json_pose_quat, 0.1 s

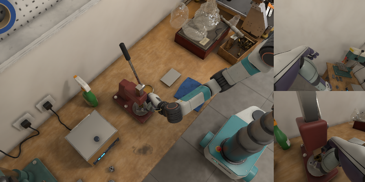R 367 -545 81, 47 -48 -74, -71 -70 0, 6, tips 15 28 122, 15 66 123, 7 33 70, -8 29 64, -17 31 56. L 555 45 569, 27 -79 -55, -95 -33 0, 93, tips 15 10 122, 21 -103 119, 4 -105 123, -13 -106 119, -28 -101 98. Camera 704 -204 1136, -32 -35 -88, -68 73 -4
{"right": {"position": [0.367, -0.545, 0.081], "rotation": [0.137, 0.861, -0.360, 0.333], "gripper": 0.006, "thumb": [0.015, 0.028, 0.122], "index": [0.015, 0.066, 0.123], "middle": [0.007, 0.033, 0.070], "ring": [-0.008, 0.029, 0.064], "little": [-0.017, 0.031, 0.056]}, "left": {"position": [0.555, 0.045, 0.569], "rotation": [0.274, 0.717, -0.512, 0.386], "gripper": 0.093, "thumb": [0.015, 0.010, 0.122], "index": [0.021, -0.103, 0.119], "middle": [0.004, -0.105, 0.123], "ring": [-0.013, -0.106, 0.119], "little": [-0.028, -0.101, 0.098]}}

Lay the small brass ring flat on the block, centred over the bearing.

{"right": {"position": [0.367, -0.545, 0.082], "gripper": 0.008, "thumb": [0.015, 0.027, 0.122], "index": [0.015, 0.068, 0.123], "ring": [-0.008, 0.029, 0.063]}}
